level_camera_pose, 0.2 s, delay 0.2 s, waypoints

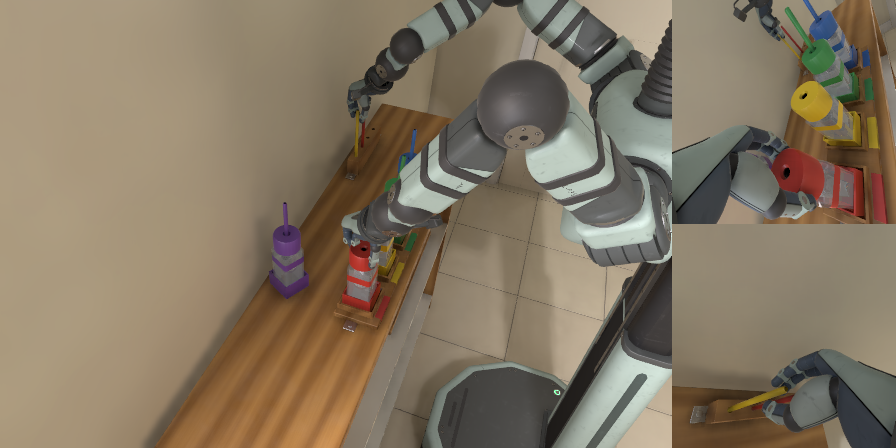R 70 712 1151, -1 100 0, -48 -1 88, 17, tips 13 25 104, 20 54 106, 5 54 106, -8 33 56. L 64 725 709, -1 100 0, 47 0 -88, 45, tips 13 -6 104, 20 -64 105, 4 -64 105, -8 -35 47. Base. Camera 875, 1 68 73, 100 -2 0
R517678538499600500452499588017t500500500i500500500m500500500r500500500 L516681427499600500547500412045t500500500i500500500m500500500r500500500 B500500500

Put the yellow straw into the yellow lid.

R517678538499600500452499588016 L517681427499600499455499410030t502469495i498516497m500515496 B500501500
